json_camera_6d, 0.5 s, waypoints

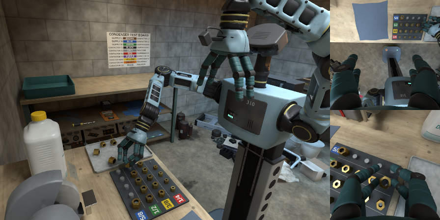R -158 203 805, -42 89 -18, -80 -26 54, 21, tips 19 -19 131, 19 19 131, -19 21 132, -19 -20 132. L 145 -58 494, -5 92 38, -52 -35 78, 112, tips 19 66 131, 19 -66 131, -19 -66 131, -19 66 131. Base. Camera 581, 5 -92 -38
{"right": {"position": [-0.158, 0.203, 0.805], "rotation": [-0.433, -0.372, -0.821, -0.799, -0.264, 0.541], "gripper": 0.021, "thumb": [0.019, -0.019, 0.131], "index": [0.019, 0.019, 0.131], "middle": [-0.019, 0.021, 0.132], "ring": [-0.019, -0.020, 0.132]}, "left": {"position": [0.145, -0.058, 0.494], "rotation": [-0.856, 0.160, -0.492, -0.516, -0.351, 0.782], "gripper": 0.112, "thumb": [0.019, 0.066, 0.131], "index": [0.019, -0.066, 0.131], "middle": [-0.019, -0.066, 0.131], "ring": [-0.019, 0.066, 0.131]}, "base": [0.000, 0.000, 0.000]}

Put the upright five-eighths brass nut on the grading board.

{"right": {"position": [-0.129, 0.254, 0.698], "rotation": [-0.356, -0.356, -0.864, -0.865, -0.224, 0.449], "gripper": 0.022, "thumb": [0.019, -0.019, 0.132], "index": [0.019, 0.019, 0.131], "middle": [-0.019, 0.017, 0.131], "ring": [-0.019, -0.016, 0.131]}, "left": {"position": [0.145, -0.058, 0.493], "rotation": [-0.855, 0.160, -0.493, -0.516, -0.352, 0.781], "gripper": 0.112, "thumb": [0.019, 0.066, 0.131], "index": [0.019, -0.066, 0.131], "middle": [-0.019, -0.066, 0.131], "ring": [-0.019, 0.066, 0.131]}, "base": [0.000, 0.000, 0.000]}
